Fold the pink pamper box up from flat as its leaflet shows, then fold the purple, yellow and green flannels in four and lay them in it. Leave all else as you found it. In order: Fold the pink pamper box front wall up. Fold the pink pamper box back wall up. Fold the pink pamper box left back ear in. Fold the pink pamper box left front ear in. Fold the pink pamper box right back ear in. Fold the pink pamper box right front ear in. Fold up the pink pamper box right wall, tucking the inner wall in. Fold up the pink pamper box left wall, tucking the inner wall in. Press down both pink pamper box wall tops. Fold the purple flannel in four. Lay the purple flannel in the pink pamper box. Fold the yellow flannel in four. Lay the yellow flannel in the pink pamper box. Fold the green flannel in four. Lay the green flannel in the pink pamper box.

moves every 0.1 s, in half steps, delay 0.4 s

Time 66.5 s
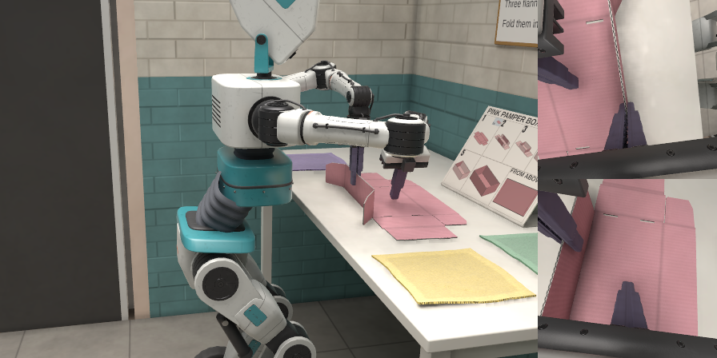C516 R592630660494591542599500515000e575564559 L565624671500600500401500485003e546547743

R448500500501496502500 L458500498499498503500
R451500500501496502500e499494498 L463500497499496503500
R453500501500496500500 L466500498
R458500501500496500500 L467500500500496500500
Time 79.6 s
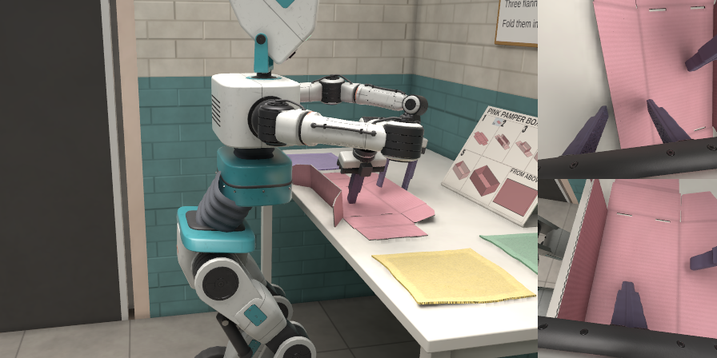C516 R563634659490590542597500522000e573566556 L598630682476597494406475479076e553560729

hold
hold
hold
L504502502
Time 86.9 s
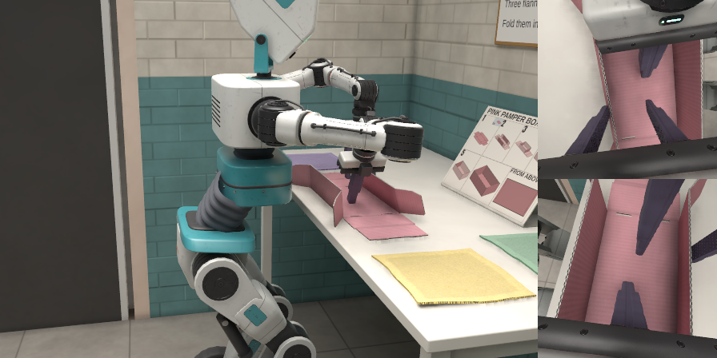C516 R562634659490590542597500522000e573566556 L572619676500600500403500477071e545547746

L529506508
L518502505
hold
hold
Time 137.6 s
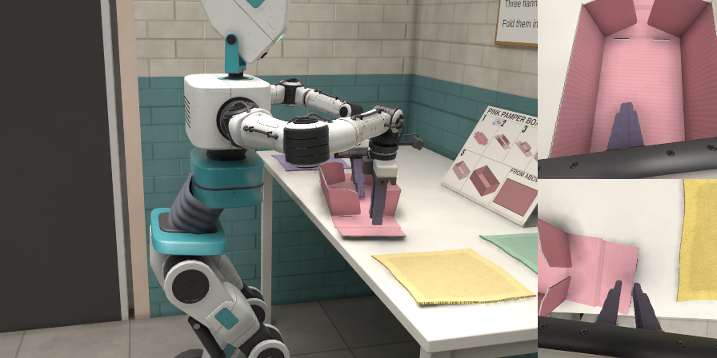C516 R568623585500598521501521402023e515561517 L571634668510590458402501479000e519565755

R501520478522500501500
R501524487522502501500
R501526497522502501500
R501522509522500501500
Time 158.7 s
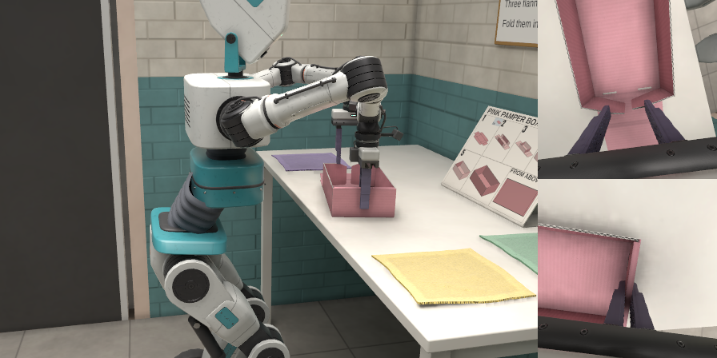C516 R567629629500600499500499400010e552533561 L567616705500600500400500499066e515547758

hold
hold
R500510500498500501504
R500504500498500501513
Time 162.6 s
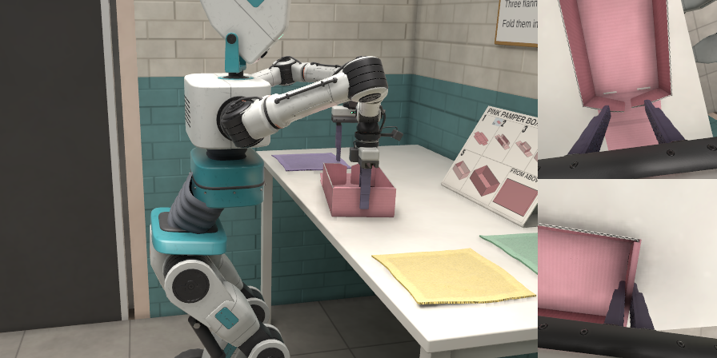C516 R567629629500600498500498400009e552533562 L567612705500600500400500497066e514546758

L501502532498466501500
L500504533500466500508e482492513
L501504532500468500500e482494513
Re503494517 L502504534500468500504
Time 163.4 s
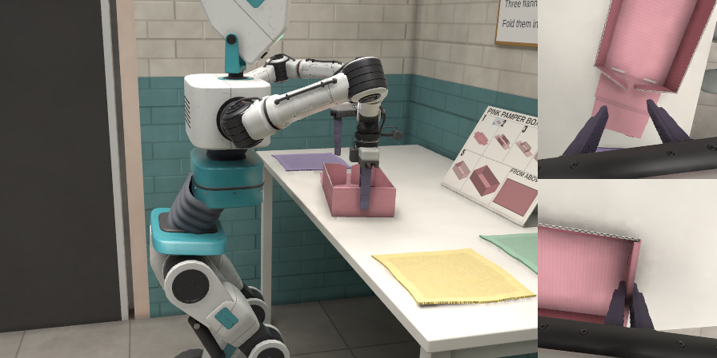C516 R567629629500600498500498400009e552533562 L567610717500600499412500452079e508545763

L500508533500466500500
L501510532498466501500
L501514532499466503500
L501520528501468502500
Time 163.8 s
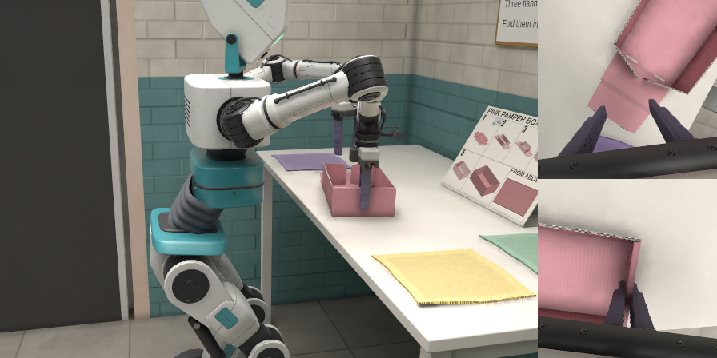C516 R567629629500600498500498400009e552532563 L567611724500600499427500431085e505546766

L500524523500468500500e491504508
L502526518500466500500e492500505
L500528512500466500500e496508505
L500530504500468500500e498510504
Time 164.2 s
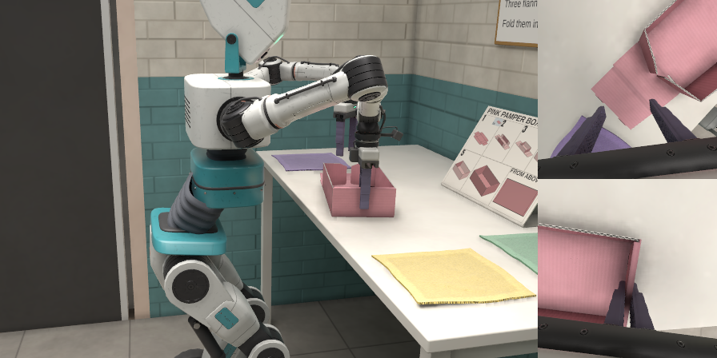C516 R567629629500600498500498400009e552532563 L567614731499600499448499415085e502547769

L501530502500468500500
L500528500500468500500
L500526500500470500500
L501524502500474500500
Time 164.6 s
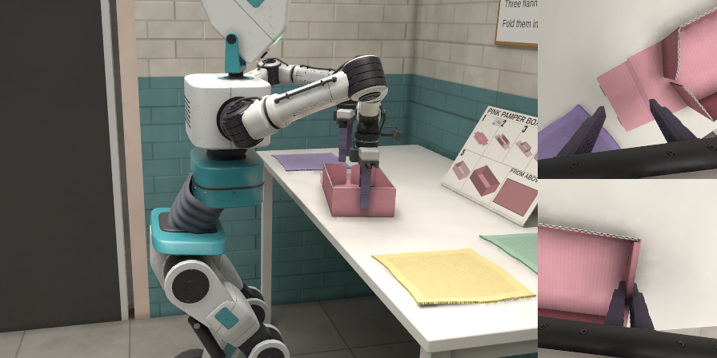C516 R567629629500600498500498400009e552532563 L567620735500600498472498404085e500549770

L501522502500484500500
L502520499
L502512499
L500504500
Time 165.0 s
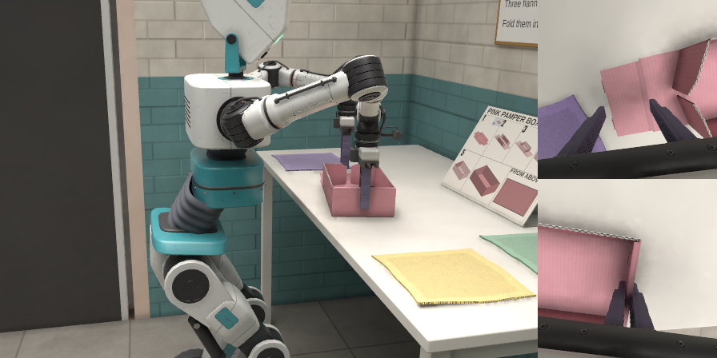C516 R567629629500600498500498400009e552532563 L567627735500600499498499400085e501551771

hold
hold
hold
hold
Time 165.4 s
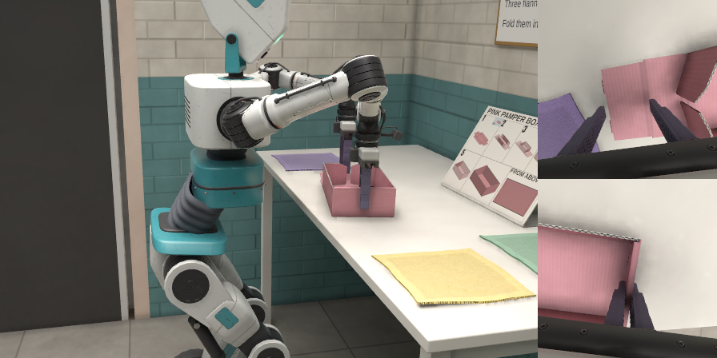C516 R567629629500600498500498400009e552532563 L567629735500600498500498400085e501552771

L501500502
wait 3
L501510502
L501520502
L499524503
L501524502
L501524502
L499522503
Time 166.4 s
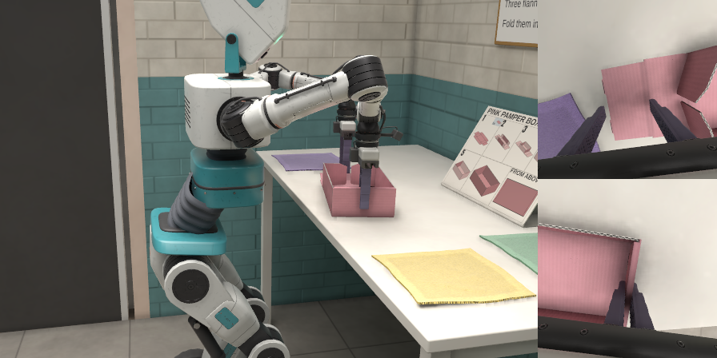C516 R567629629500600498500498400009e552532563 L567630735500600498500498400085e501553771

L500512500
hold
hold
L498512501501500502497
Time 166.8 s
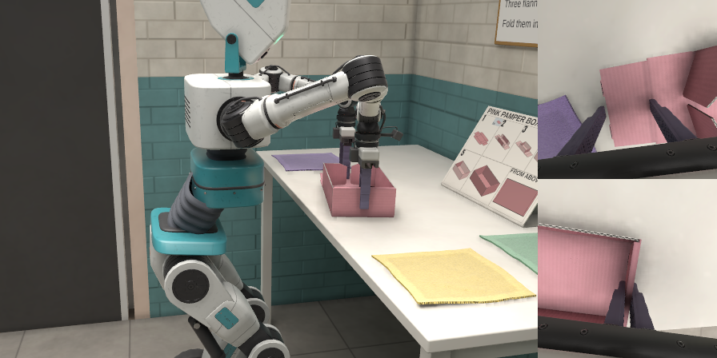C516 R567629629500600498500498400009e552532563 L567635736500600499500499400085e501555771

hold
hold
hold
hold
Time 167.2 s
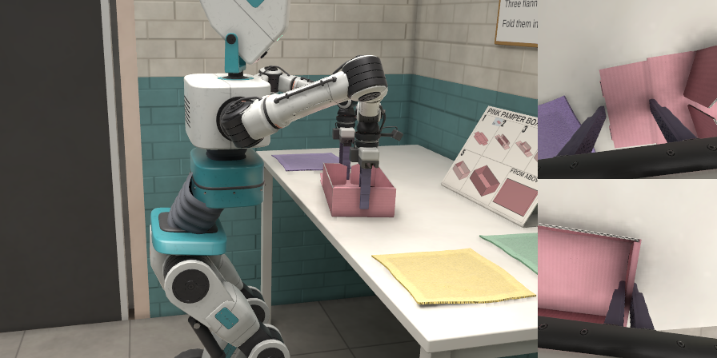C516 R567629629500600498500498400009e552532563 L567635735500600497500497400085e501555771

L499512503503500501497
hold
L500512504503500501497
hold
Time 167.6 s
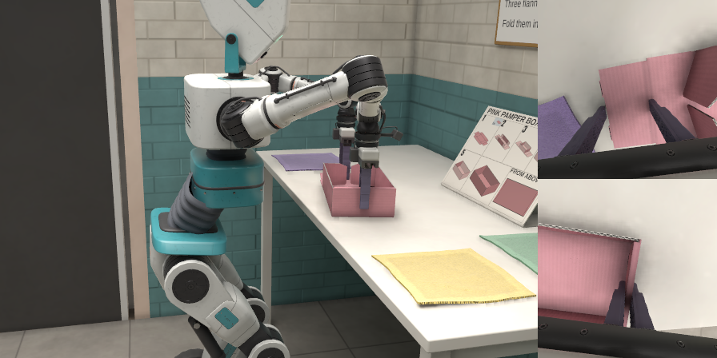C516 R567629629500600498500498400009e552532563 L567635735500600497500497400082e501556771

L499512503503500501497
hold
L499512503503500501497
hold
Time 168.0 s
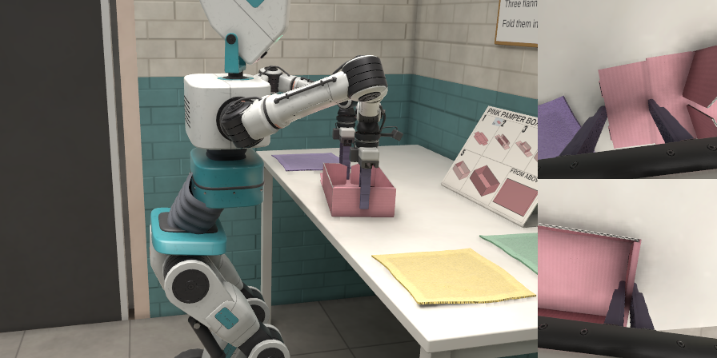C516 R567629629500600498500498400009e552533563 L567635735500600497500497400079e501556771

L498512501503500501497
hold
L500512500503500501497
hold
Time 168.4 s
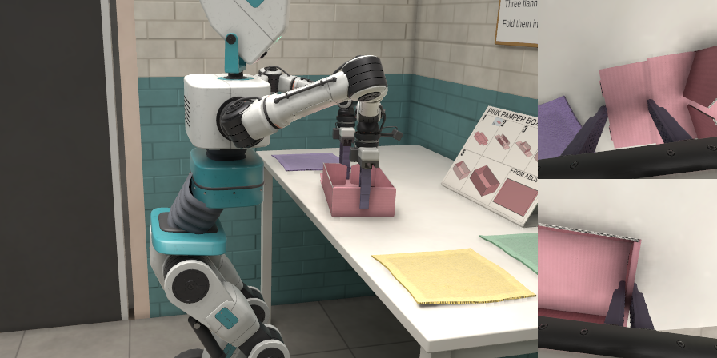C516 R567629629500600498500498400009e552533563 L567635736500600497500497400077e501556771

hold
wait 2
L499508498512500500497
L499504498519500500500
L499502498526500500500e529476475
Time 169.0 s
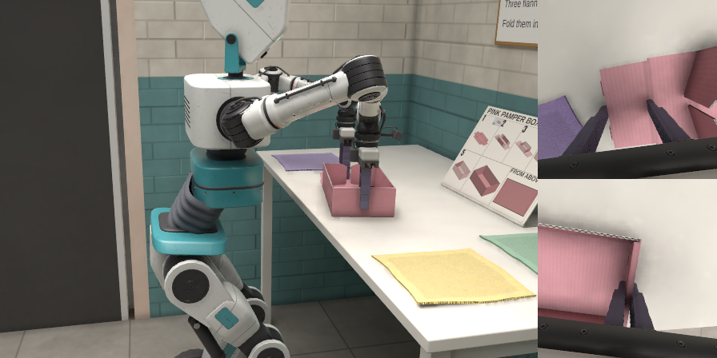C516 R567629629500600498500498400009e552533563 L567635736500600497500497400075e501556771

L498498497532500501500
L500496496536500501500
L500496496538500500500
L499496494538500500500
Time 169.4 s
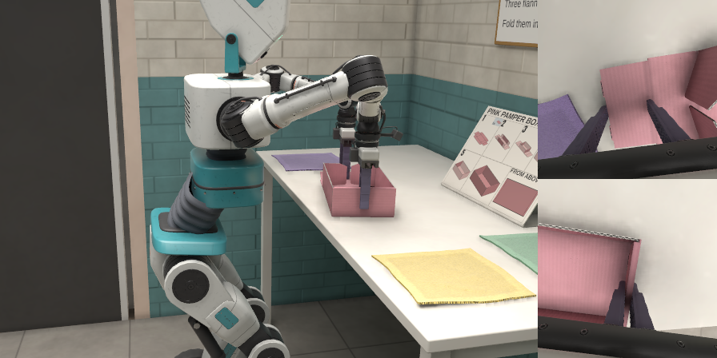C516 R567629629500600498500498400009e552533563 L567634736501600506500506400075e502554770

L499496494536500501497
L499498491536500501496
L499498491535500499500
L499502494522500501500
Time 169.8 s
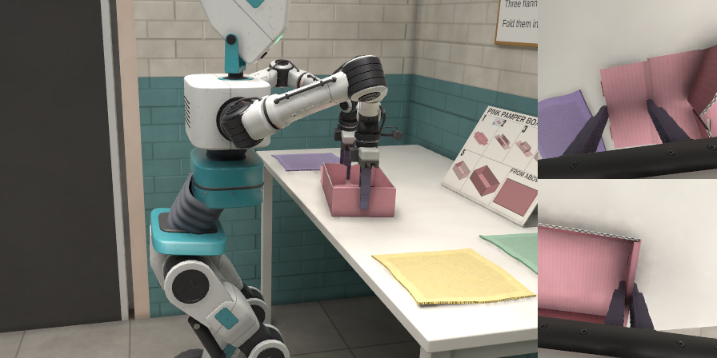C516 R567629629500600498500498400009e552533563 L567631735500594535500535406075e513548759

hold
L500512500500500500507
hold
hold
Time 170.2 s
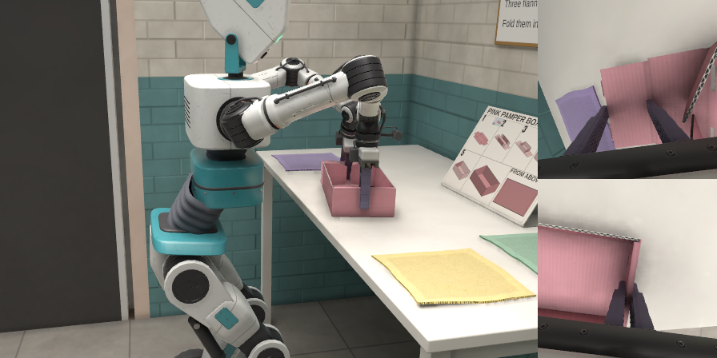C516 R567629629500600498500498400009e552533563 L567628734500583556500556417074e520546751

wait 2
L499518503485500502500
L499524506471500502510
L499526506463500502500
L498528501463500502512
L499518498472500501500e467510537
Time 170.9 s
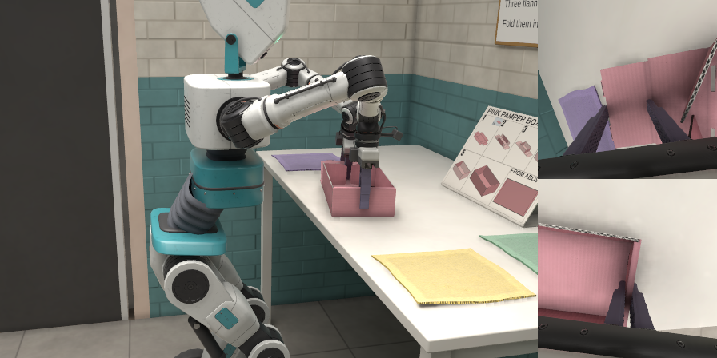C516 R567629629500600498500498400009e552533563 L567628734500583556500556417074e521546749

L498510489478502502500e479500520
L499498487479502501500e484498515
L500488496481500500500e478504521
L500484504481500500500
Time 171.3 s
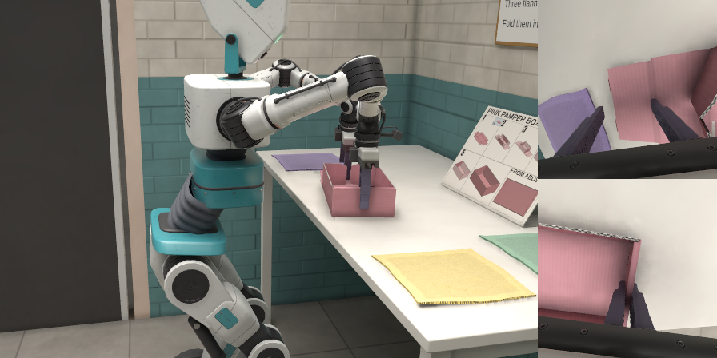C516 R567629629500600498500498400009e552533562 L567630736500594534501534406092e512549761

L500486512478500499481
L501486516477500500500
L502484518477500500463
L502482522478500499500
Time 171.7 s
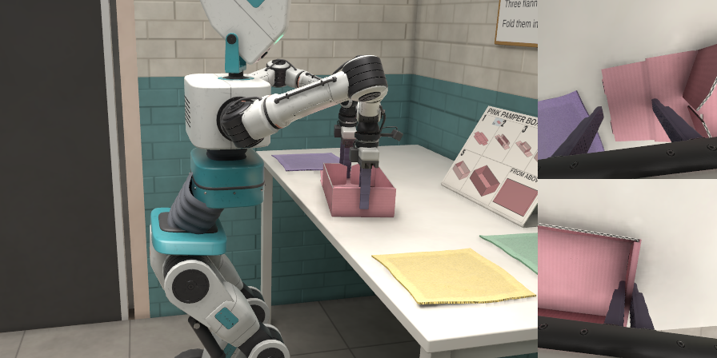C516 R567629629500600498500498400009e552532562 L567630734500598518500518402094e507549765

L502482525479500501465
L501488528478500502500
L500494531477500500482
L500502533477498500500
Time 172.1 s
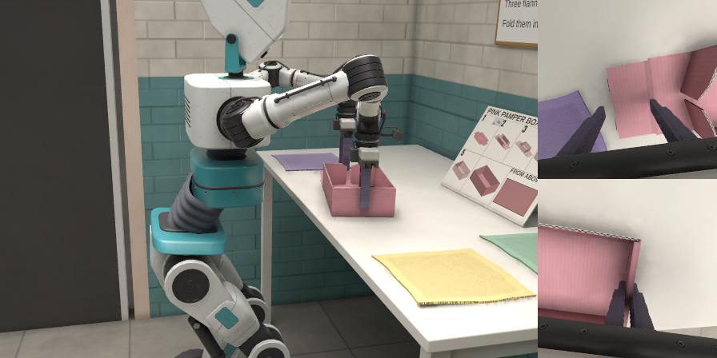C516 R567629629500600498500498400009e552532563 L567626737500600501499501400076e500551771

L501508532478498499486
L502514529478500499500
L502516529478500499494
L501520528478500502500
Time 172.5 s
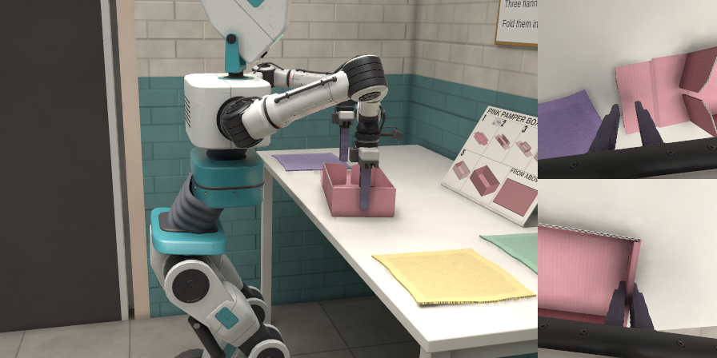C516 R567629629500600498500498400009e552532563 L567623744500599484499484401022e494554775

L501522521478500502500
L500524512478500499500
L499526503478500499500
L500522493478500499500
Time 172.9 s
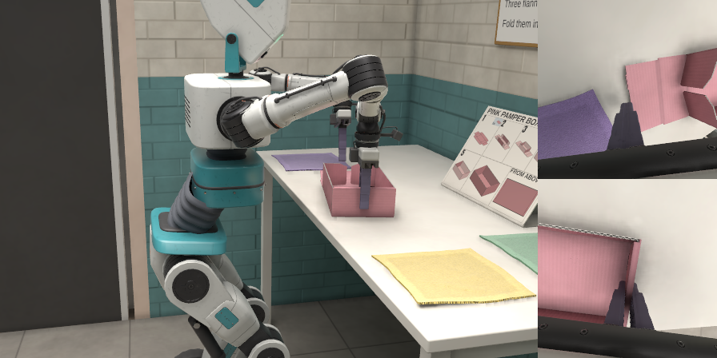C516 R567629629500600498500498400009e552532563 L567625750501594467500467406000e492558777

L501518487479500501500
L501510490488500500500
L501504494
hold
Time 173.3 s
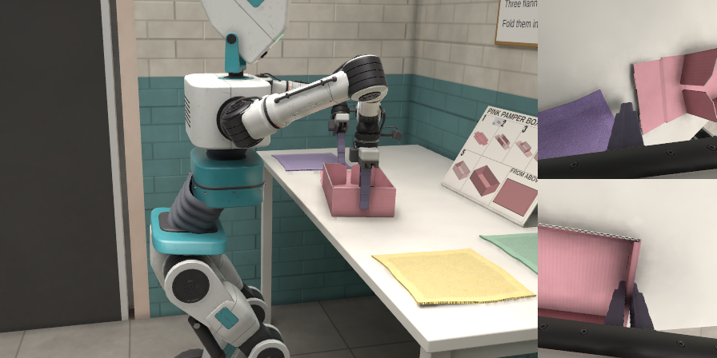C516 R567629629500600498500498400009e552532563 L567630753500587451500451413000e493564776

hold
L500508496515500502500e499480503
L499512491532500501500
L500508488536500501500
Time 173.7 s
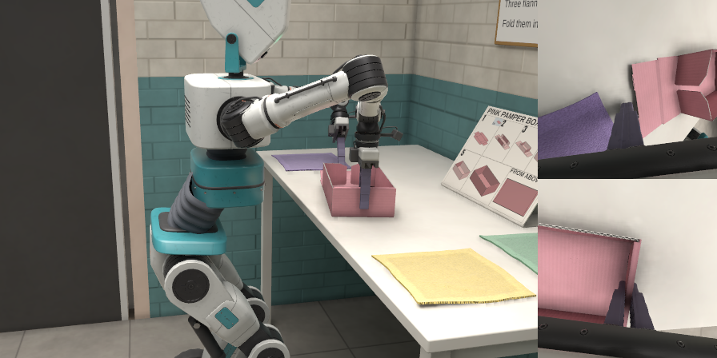C516 R567629629500600498500498400009e552532563 L567633751500582443500443418000e494567776

L501506490533500500500
L502504492525502498500
L500504493518502498500
L500502493
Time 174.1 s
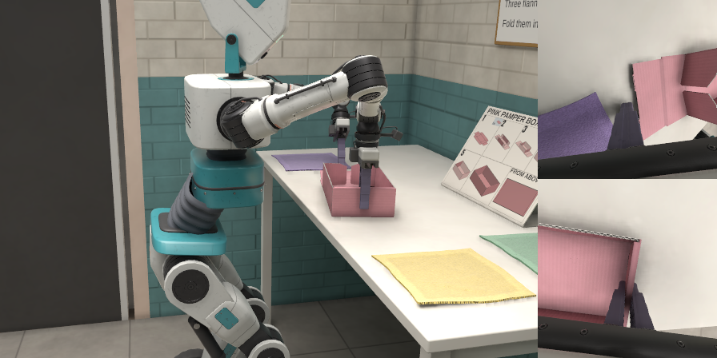C516 R567629629500600498500498400009e552533563 L567634750499590456500456410000e493562776

L500500493498500501500
L500496493484500501500
L500490493471500502500
L501486490463500502500
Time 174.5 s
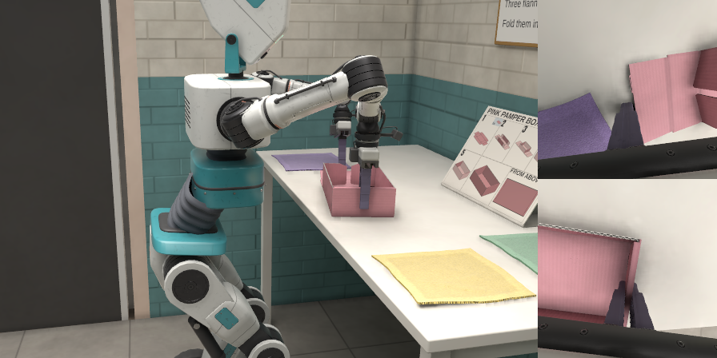C516 R567629629500600498500498400009e552533563 L567635748500596472499472404000e493560776

L501484487462500500500
L501482483464500499500
L501480478465500501500
L500478474463500502500
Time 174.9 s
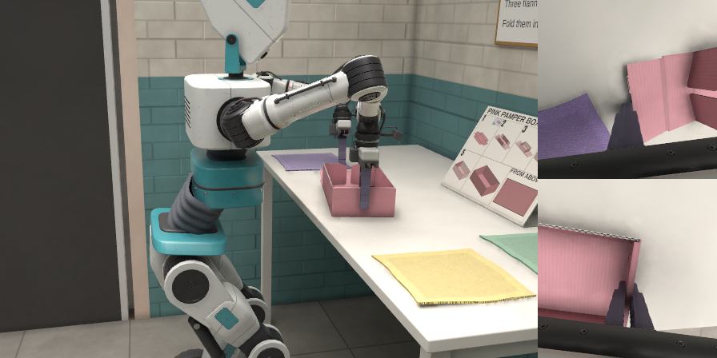C516 R567629629500600498500498400009e552533563 L567634747499592462500462408000e493561776

L501476471462500500500e510518494
L501468471465500501500
L501458468469500500500
L499450461481500500500
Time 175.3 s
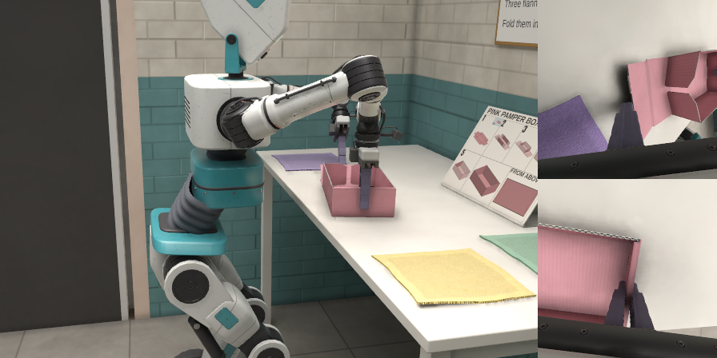C516 R567629629500600498500498400009e552533562 L567630744500578438500438422000e493566776

L499448458
L499466472
hold
L502498499
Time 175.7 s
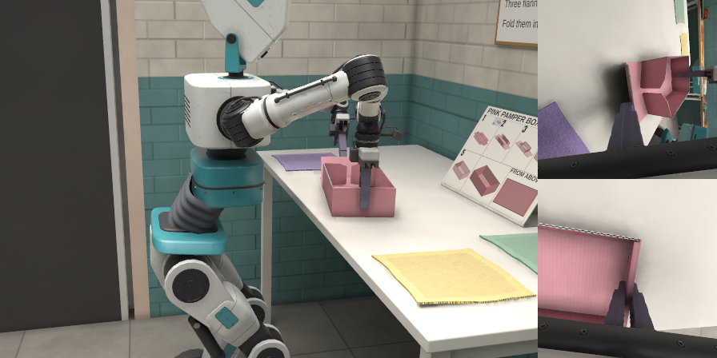C516 R567629629500600498500498400009e552532563 L567622738499560420500420440000e495570775

hold
L502496496500500500512
L501488478
L499478458500500500533
